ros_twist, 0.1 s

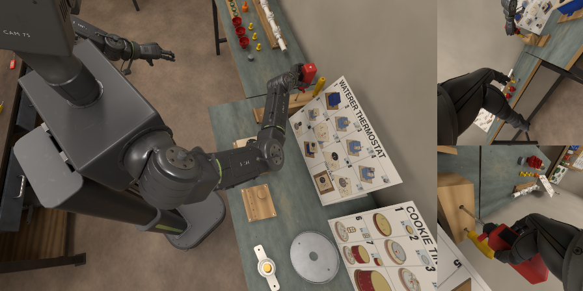R 723 -125 210, 76 -52 -39, 46 85 -24, 36, tips 20 12 104, 18 62 107, 3 59 107, -10 56 102, -24 83 88. L 343 333 252, 40 18 -90, -77 59 -23, 81, tips 13 11 103, 20 -89 104, 5 -90 105, -8 -34 55, -18 -33 50. Base. Camera 82 -371 953, 23 33 -92, 74 -67 -6

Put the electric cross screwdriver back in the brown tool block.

right_twist: {linear: {x: 0.001, y: 0.001, z: -0.025}, angular: {x: 0.00, y: 0.00, z: 0.00}}
right_gripper: {position: 0.021}
right_thumb: {thumb_x: 0.000, thumb_y: 0.000, thumb_z: 0.000}
right_index: {index_x: 0.000, index_y: 0.000, index_z: 0.000}
right_middle: {middle_x: 0.000, middle_y: 0.000, middle_z: 0.000}
right_ring: {ring_x: 0.000, ring_y: 0.000, ring_z: 0.000}
right_little: {little_x: 0.000, little_y: 0.000, little_z: 0.000}
left_twist: {linear: {x: 0.000, y: 0.000, z: 0.000}, angular: {x: 0.00, y: 0.00, z: 0.00}}
left_gripper: {position: 0.081}
left_thumb: {thumb_x: 0.000, thumb_y: 0.000, thumb_z: 0.000}
left_index: {index_x: 0.000, index_y: 0.000, index_z: 0.000}
left_middle: {middle_x: 0.000, middle_y: 0.000, middle_z: 0.000}
left_ring: {ring_x: 0.000, ring_y: 0.000, ring_z: 0.000}
left_little: {little_x: 0.000, little_y: 0.000, little_z: 0.000}
cmd_vel: {linear: {x: 0.000, y: 0.000}, angular: {z: 0.00}}
